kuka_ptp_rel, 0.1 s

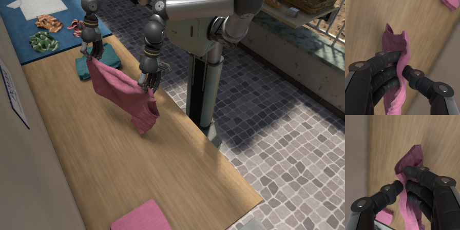R joints 141 35 -119 105 -73 23 -26, 570 -192 1211, 31 2 -95, -95 -5 -32, 0, tips 0 -7 143, 23 11 147, 0 11 145, -23 11 147. L joints 146 27 -124 109 -67 27 -10, 550 152 1210, 32 2 -95, 95 5 32, 1, tips 0 7 143, 23 -12 147, 0 -11 146, -23 -11 146. Torso joints 758. Base. Camera 1013 699 1898, -48 -42 -77, -66 75 -1

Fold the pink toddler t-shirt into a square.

R: PTP_REL {A1 0.10, A2 0.21, A3 0.32, A4 0.83, A5 -0.12, A6 -0.60, A7 1.74}
R: GRIP(0.0)
L: PTP_REL {A1 -0.23, A2 0.22, A3 -0.25, A4 -0.31, A5 0.53, A6 -0.71, A7 -1.32}
L: GRIP(0.0)
